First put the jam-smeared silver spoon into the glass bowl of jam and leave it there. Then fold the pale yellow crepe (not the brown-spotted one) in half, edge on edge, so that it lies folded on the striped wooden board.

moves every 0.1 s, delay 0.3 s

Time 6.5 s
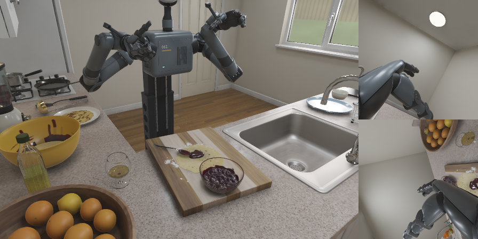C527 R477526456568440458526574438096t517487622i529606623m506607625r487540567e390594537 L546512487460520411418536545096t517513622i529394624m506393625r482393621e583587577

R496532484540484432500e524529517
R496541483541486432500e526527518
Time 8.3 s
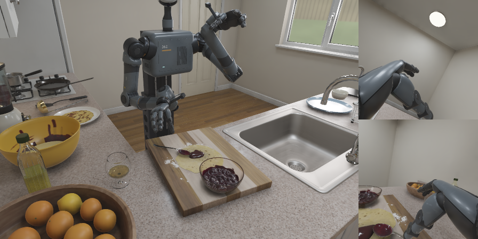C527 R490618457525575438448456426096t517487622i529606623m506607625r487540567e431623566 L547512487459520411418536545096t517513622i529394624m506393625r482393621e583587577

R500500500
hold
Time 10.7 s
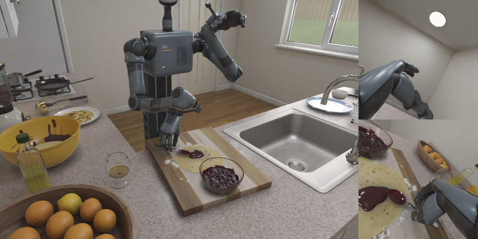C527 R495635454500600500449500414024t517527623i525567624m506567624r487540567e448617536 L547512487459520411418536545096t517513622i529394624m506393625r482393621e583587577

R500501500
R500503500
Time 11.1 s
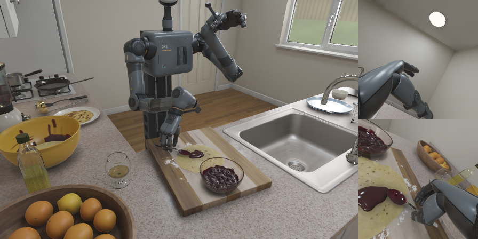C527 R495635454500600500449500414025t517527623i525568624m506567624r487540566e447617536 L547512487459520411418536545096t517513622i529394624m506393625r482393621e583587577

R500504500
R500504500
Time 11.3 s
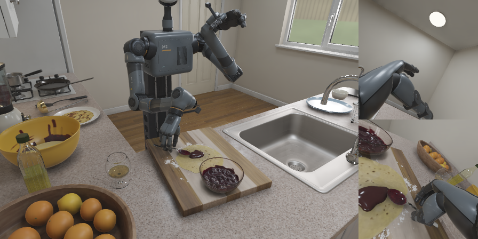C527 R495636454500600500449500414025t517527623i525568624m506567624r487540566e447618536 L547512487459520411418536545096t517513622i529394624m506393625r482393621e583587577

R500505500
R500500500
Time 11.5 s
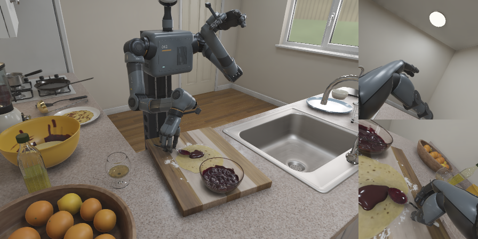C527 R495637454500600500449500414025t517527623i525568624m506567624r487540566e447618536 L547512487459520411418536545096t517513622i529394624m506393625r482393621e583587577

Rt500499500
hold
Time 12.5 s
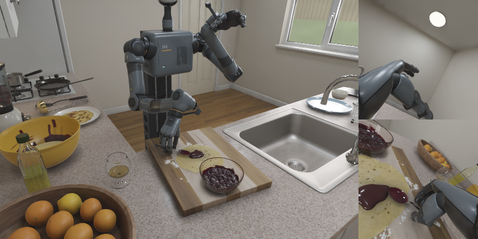C527 R495638454500600500449500414024t517526623i525567624m506567624r487540566e447618537 L547512487459520411418536545096t517513622i529394624m506393625r482393621e583587577

Rt500504500i500496500m500496500
Rt500504500i500496500m500496500
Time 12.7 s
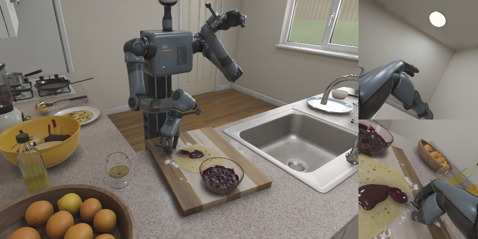C527 R495638454500600500449500414019t517529623i525564624m506564624r487540566e447618537 L547512487459520411418536545096t517513622i529394624m506393625r482393621e583587577

Rt500504500i500495500m500496500
Rt500504500i500495500m500496500
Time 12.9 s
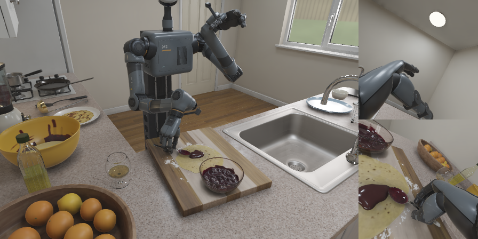C527 R495638454500600500449500414015t517531624i525562625m506562624r487540566e447618537 L547512487459520411418536545096t517513622i529394624m506393625r482393621e583587577

Rt500505500i500495500m500496500
Rt500505500i500495500m500495500
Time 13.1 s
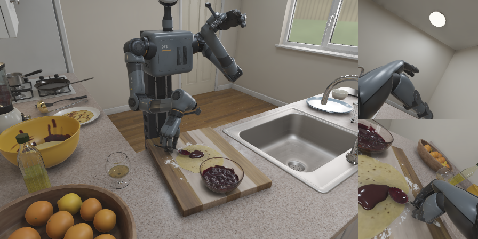C527 R495638454500600500449500414010t517533624i525560625m506559624r487540566e447618537 L547512487459520411418536545096t517513622i529394624m506393625r482393621e583587577

Rt500501500i500498500m500499500
Rt501505498i500498499m500499499
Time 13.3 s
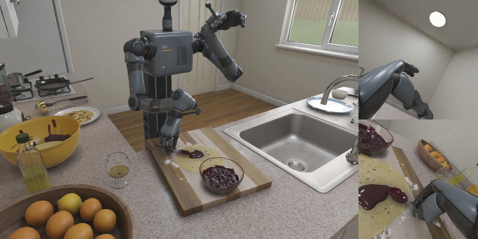C527 R495638454500600500449500414005t517535624i524556625m506557624r487540566e447618537 L547512487459520411418536545096t517513622i529394624m506393625r482393621e583587577

Rt501510496i500496498m500497498r500500497
Rt501513495i500495497m500495497
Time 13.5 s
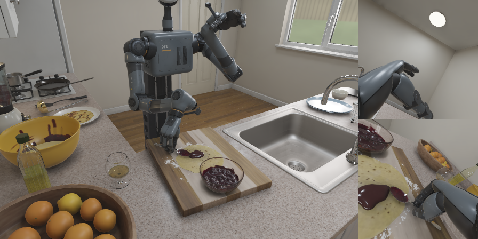C527 R495637454500600500449500414002t517536624i524554625m506555625r487540566e447618537 L547512487459520411418536545096t517513622i529394624m506393625r482393621e583587577

Rt501509497r500500497
Rt501508498i500495499m500497499r500500497
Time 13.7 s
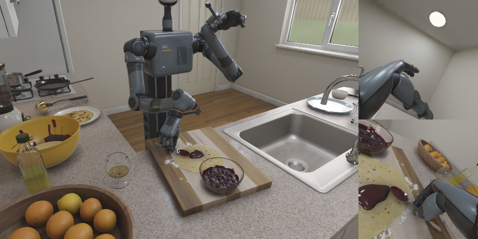C527 R495638454500600500449500414000t517539623i524553624m506554624r487540566e447618537 L547512487459520411418536545096t517513622i529394624m506393625r482393621e583587577

Rt501507498r500500497
Rt500496502i500500501m500501502r500500504
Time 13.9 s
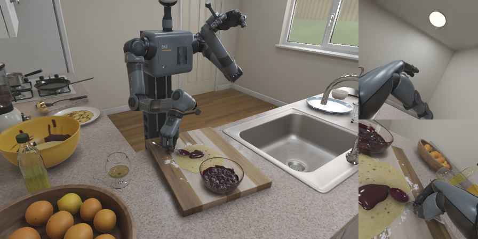C527 R495638454500600500449500414000t517542622i524553624m506552623r487540564e447618537 L547512487459520411418536545096t517513622i529394624m506393625r482393621e583587577

Rm500503501
R500498500t501503499i500497499m500499500r500500503
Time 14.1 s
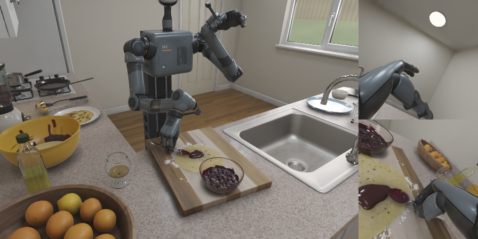C527 R495638454500600500449500414000t517543622i524553624m506552623r487540562e447618537 L547512487459520411418536545096t517513622i529394624m506393625r482393621e583587577

R500494500t501510497i500494498m500496498r500501498
R500489500t501512496i499493498m500494498r500500497
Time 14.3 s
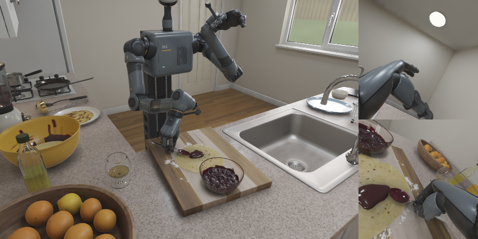C527 R495638454500600500449500414000t517540623i524553625m506553624r487540565e447618537 L547512487459520411418536545096t517513622i529394624m506393625r482393621e583587577

R501482500r500500497
R501475499i499493497r500500497
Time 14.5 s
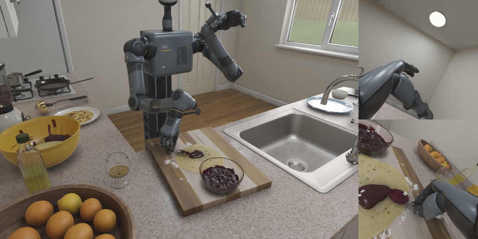C527 R495637454500600500449500414000t517541623i524553625m506553624r487540566e447618536 L547512487459520411418536545096t517513622i529394624m506393625r482393621e583587577

R502472497t502510496m500496498r500500497
R503473496r500500497
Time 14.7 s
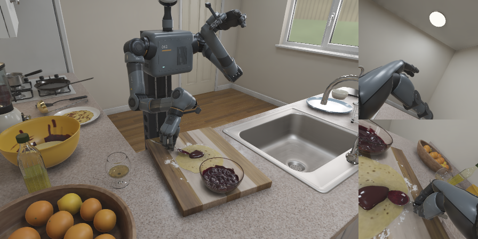C527 R495634454500600500449500414000t516543622i524553625m506551623r487540563e448617535 L547512487459520411418536545096t517513622i529394624m506393625r482393621e583587577

R503475496r500501497
R503479496
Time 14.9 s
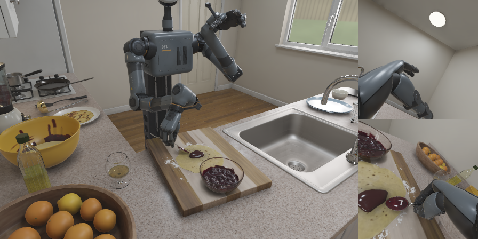C527 R495628454500600500449500414000t516543622i524552624m506551623r487541561e450616533 L547512487459520411418536545096t517513622i529394624m506393625r482393621e583587577

R503484495r500501498
R502489496r500501498
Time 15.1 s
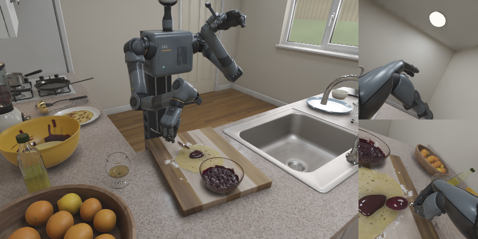C527 R496623453500600500449500414000t516543622i524552624m506551623r487540560e452614531 L547512487460520411418536545096t517513622i529394624m506393625r482393621e583587577

R501495498
Rr500501499
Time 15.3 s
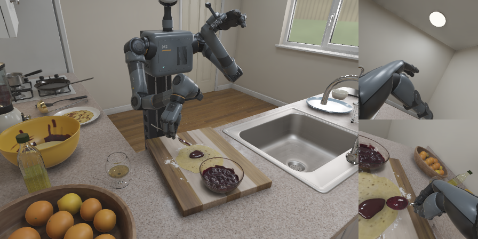C527 R497618452500600500449500414000t516543622i524552624m506551623r487541558e453613528 L547512487460520411418536545096t517513622i529394624m506393625r482393621e583587577

hold
hold
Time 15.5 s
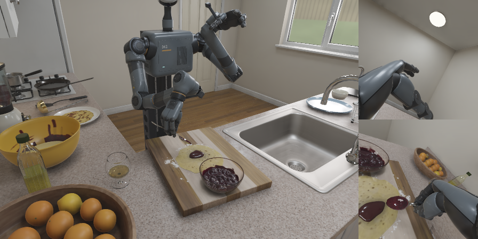C527 R497616451500600500449500414000t516543622i524552624m506551623r487542557e454612528 L547512487460520411418536545096t517513622i529394624m506393625r482393621e583587577

R504496495499497500500
R508492489499494500500
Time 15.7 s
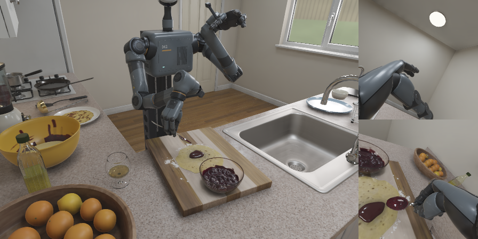C527 R497616451500600500449500414000t516543622i524552624m506551623r486543556e454612528 L547512487459520411418536545096t517513622i529394624m506393625r482393621e583587577

R512488482498491500500
R515486477497489499500e501488483
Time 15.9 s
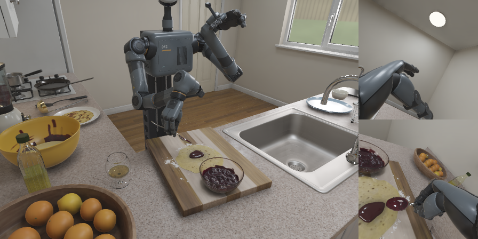C527 R497616451500600500449500414000t516543622i524552624m506551623r486543556e454612527 L547512487459520411418536545096t517513622i529394624m506393625r482393621e583587577

R518484473496486499500
R520484471495484499500
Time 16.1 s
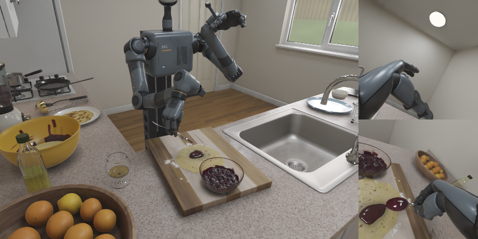C527 R500614448500600499454499411000t516543622i524552624m506551623r486543556e455610524 L546512487460520411418536545096t517513622i529394624m506393625r482393621e583587577

R521485470495484498500
R520487471496484498500
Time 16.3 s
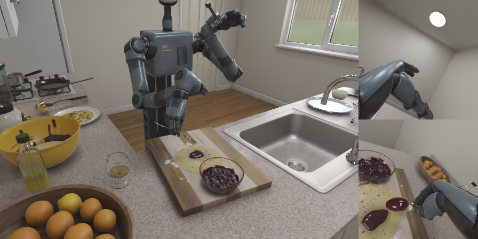C527 R504610440501600496465496406000t516543622i524552624m506551623r486543556e455607520 L547512487460520411418536545096t517513622i529394624m506393625r482393621e583587577

R519490472495483498500
R519493472495483498500
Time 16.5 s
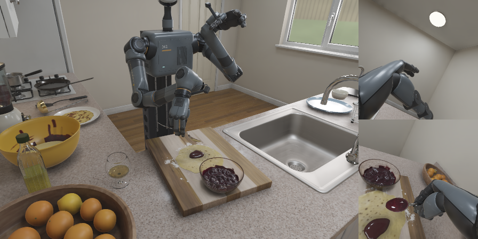C527 R508608435502600493474494404000t516543622i524552624m506551623r486543556e456604516 L546512487460520411418536545096t517513622i529394624m506393625r482393621e583587577

R518497473495484498500
R517499473495484498500
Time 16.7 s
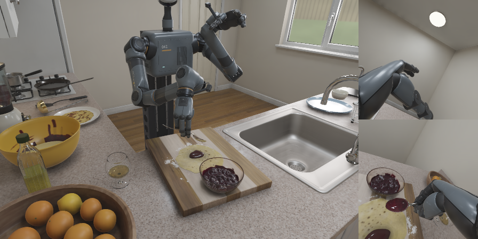C527 R512605429504600491486491401000t516543622i524552624m506551623r486543556e457601513 L547512487460520411418536545096t517513622i529394624m506393625r482393621e583587577

R517502474495484499500
R517503474495485499500
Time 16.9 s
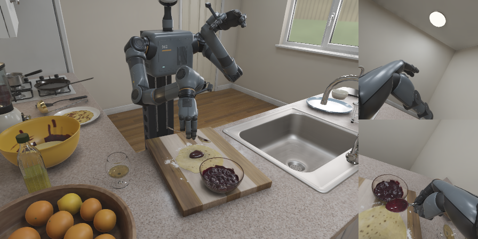C527 R517604421506599487501487401000t516543622i524552624m506551623r486543556e458598511 L547512487460520411418536545096t517513622i529394624m506393625r482393621e583587577

R517505474496487498500
R517506476497489498500
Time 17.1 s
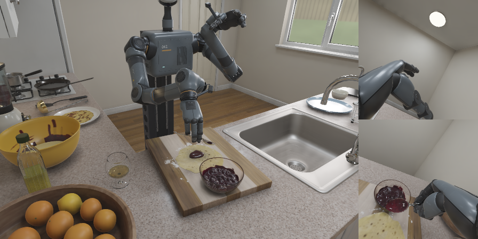C527 R520604416508599486510485402000t516543622i524552624m506551623r486543556e458595508 L547512487460520411418536545096t517513622i529394624m506393625r482393621e583587577

R515506479497492499500
R512505483498496499500
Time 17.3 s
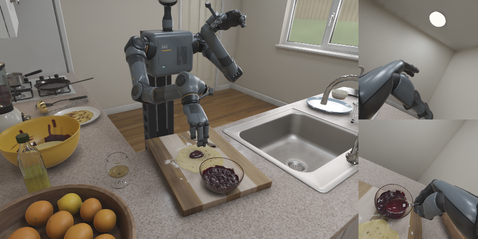C527 R524605410510598484521482404000t516543622i524552624m506551623r486543556e460591506 L547512487460520411418536545096t517513622i529394624m506393625r482393621e583587577

R509505488499498499500
R507504491
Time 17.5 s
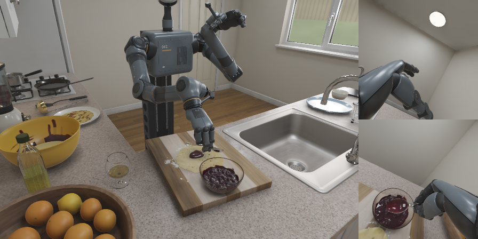C527 R527606405512598483528480406000t516543622i524552624m506551623r486543556e462588504 L547512487460520411418536545096t517513622i529394624m506393625r482393621e583587577

R504503495
hold
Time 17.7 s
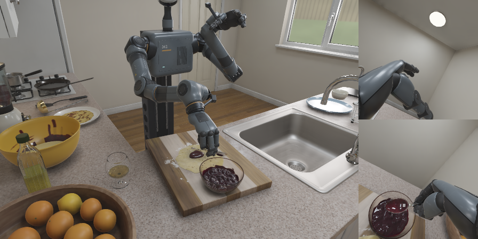C527 R530607401513598482530479407000t516543622i524552624m506551623r486543556e465585503 L547512487460520411418536545096t517513622i529394624m506393625r482393621e583587577

hold
hold
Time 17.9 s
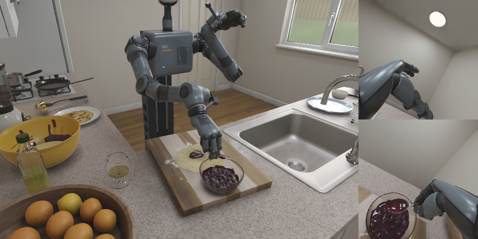C527 R531608399513598482530479407000t516543622i524552624m506551623r486543556e466583503 L547512487460520411418536545096t517513622i529394624m506393625r482393621e583587577

R500505501
R501511501
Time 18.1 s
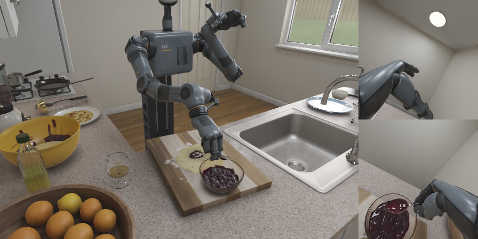C527 R531608399513597482530479407000t516543622i524552624m506551623r486543556e466583503 L547512487460520411418536545096t517513622i529394624m506393625r482393621e583587577

R502516500
R502519500499500501500
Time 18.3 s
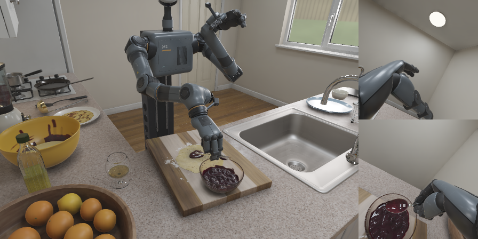C527 R531609399513597482530479407000t516543622i524552624m506551623r486543556e466583503 L546512487459520411418536545096t517513622i529394624m506393625r482393621e583587577

R502521501
R501521501
